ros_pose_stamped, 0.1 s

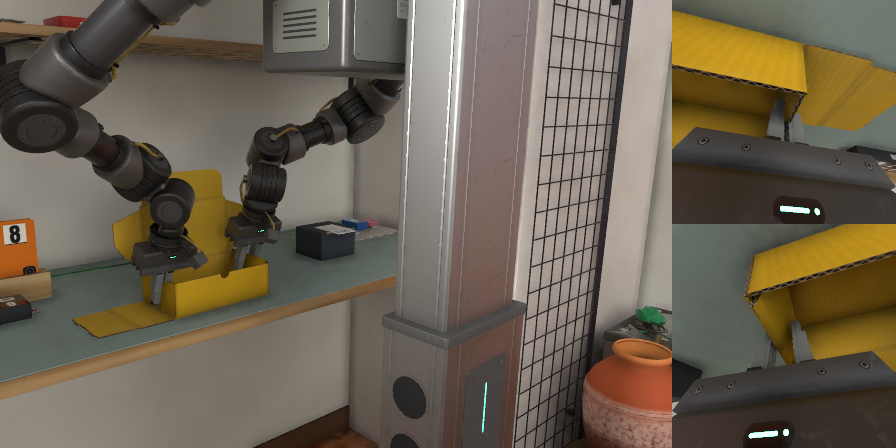R 440 -5 50, 38 0 -93, 2 100 1, 21. L 433 203 28, 35 0 -94, 1 100 0, 3. Base. Camera -597 725 415, 70 -68 -21, -69 -72 2
right_pose: {position: {x: 0.4395, y: -0.0046, z: 0.0495}, orientation: {x: 0.011, y: 0.981, z: 0.004, w: 0.192}}
right_gripper: {position: 0.0211}
left_pose: {position: {x: 0.4325, y: 0.2033, z: 0.0279}, orientation: {x: 0.006, y: 0.984, z: -0.001, w: 0.176}}
left_gripper: {position: 0.0028}
base: {forward: 0.0000, left: 0.0000, turn_left: 0.000}

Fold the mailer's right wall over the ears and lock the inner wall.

right_pose: {position: {x: 0.4423, y: -0.0074, z: 0.0442}, orientation: {x: 0.011, y: 0.979, z: -0.003, w: 0.202}}
right_gripper: {position: 0.0199}
left_pose: {position: {x: 0.4328, y: 0.2034, z: 0.0238}, orientation: {x: 0.008, y: 0.985, z: -0.001, w: 0.175}}
left_gripper: {position: 0.0033}
